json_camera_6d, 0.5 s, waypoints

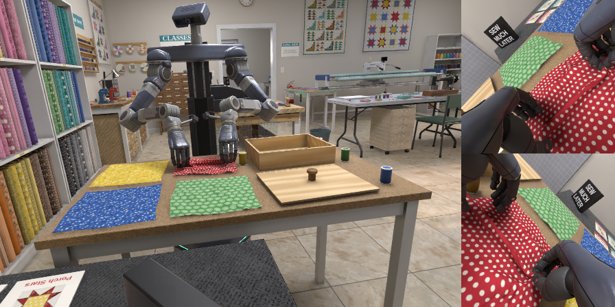R -187 45 1116, 6 96 27, 41 22 -88, 0, tips 14 49 120, 20 57 126, 3 56 125, -12 49 122, -27 51 109. L -22 21 1123, 4 96 26, 10 -27 96, 46, tips 15 -16 124, 21 -77 126, 4 -77 125, -13 -78 122, -27 -79 110. Base. Camera 360, -5 -96 -28
{"right": {"position": [-0.187, 0.045, 1.116], "rotation": [0.908, -0.162, 0.385, 0.414, 0.219, -0.884], "gripper": 0.000, "thumb": [0.014, 0.049, 0.120], "index": [0.020, 0.057, 0.126], "middle": [0.003, 0.056, 0.125], "ring": [-0.012, 0.049, 0.122], "little": [-0.027, 0.051, 0.109]}, "left": {"position": [-0.022, 0.021, 1.123], "rotation": [-0.994, 0.016, 0.109, 0.100, -0.266, 0.959], "gripper": 0.046, "thumb": [0.015, -0.016, 0.124], "index": [0.021, -0.077, 0.126], "middle": [0.004, -0.077, 0.125], "ring": [-0.013, -0.078, 0.122], "little": [-0.027, -0.079, 0.110]}, "base": [0.000, 0.000, 0.000]}

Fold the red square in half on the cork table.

{"right": {"position": [-0.189, 0.049, 1.116], "rotation": [0.910, -0.157, 0.383, 0.411, 0.224, -0.884], "gripper": 0.000, "thumb": [0.020, 0.073, 0.105], "index": [0.020, 0.033, 0.115], "middle": [0.005, 0.044, 0.119], "ring": [-0.012, 0.049, 0.122], "little": [-0.027, 0.051, 0.109]}, "left": {"position": [-0.022, 0.030, 1.124], "rotation": [-0.994, 0.016, 0.109, 0.100, -0.267, 0.958], "gripper": 0.045, "thumb": [0.015, -0.016, 0.124], "index": [0.021, -0.078, 0.125], "middle": [0.004, -0.077, 0.125], "ring": [-0.013, -0.078, 0.122], "little": [-0.027, -0.079, 0.109]}, "base": [0.000, 0.000, 0.000]}
